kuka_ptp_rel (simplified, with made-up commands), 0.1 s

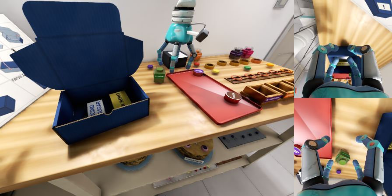R joints 89 61 -101 99 98 -64 4, 472 -275 122, 0 1 -100, 67 74 1, 84, tips 0 -49 123, 48 0 123, 0 48 123, -48 0 123. L joints 59 57 -52 107 87 -86 -74, 444 215 162, 0 -22 -98, 67 72 -16, 36, tips 0 25 123, 24 0 123, 0 -25 123, -24 0 123. Torso joints 530. Base. Head -23 39. Camera 155 -33 275, 72 -30 -63, -39 -92 0

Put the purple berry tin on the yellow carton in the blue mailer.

R: PTP_REL {A1 0.26, A2 0.84, A3 -1.18, A4 -1.59, A5 1.14, A6 0.59, A7 -2.86}
R: GRIP(83.7)
L: GRIP(36.4)
